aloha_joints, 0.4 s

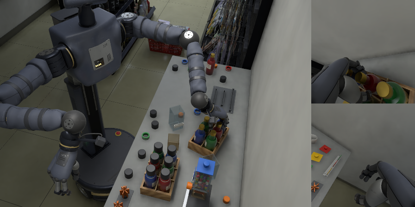R joints 104 72 -97 105 59 -101 97, 510 -475 1091, 0 0 -100, 35 -94 0, 38, tips 15 20 125, 23 74 125, 6 74 125, -10 40 66, -22 39 60. L joints 93 19 -117 68 64 -81 116, 673 209 926, 2 3 -100, -52 -85 -4, 39, tips 14 -20 125, 24 -76 125, 6 -73 125, -10 -41 62, -22 -40 56. Torso joints 729. Base. Camera 1015 -645 1927, -47 54 -70, 75 67 2
[1.615, 0.329, -2.040, 1.189, 1.124, -1.410, 2.017, 0.41, 0.014, -0.020, 0.125, 0.024, -0.076, 0.125, 0.006, -0.073, 0.125, -0.010, -0.041, 0.062, -0.022, -0.040, 0.056, 1.820, 1.255, -1.696, 1.826, 1.030, -1.768, 1.692, 0.40, 0.015, 0.020, 0.125, 0.023, 0.074, 0.125, 0.006, 0.074, 0.125, -0.010, 0.040, 0.066, -0.022, 0.039, 0.060, 0.729, 0.000, 0.000, 0.000]

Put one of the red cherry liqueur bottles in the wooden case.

[1.614, 0.319, -2.040, 1.170, 1.134, -1.422, 1.994, 0.34, 0.015, -0.025, 0.125, 0.024, -0.071, 0.125, 0.006, -0.069, 0.125, -0.010, -0.040, 0.066, -0.021, -0.040, 0.059, 1.820, 1.255, -1.696, 1.825, 1.030, -1.768, 1.692, 0.39, 0.015, 0.020, 0.125, 0.023, 0.074, 0.125, 0.006, 0.074, 0.125, -0.010, 0.040, 0.066, -0.021, 0.039, 0.060, 0.729, 0.000, 0.000, 0.000]
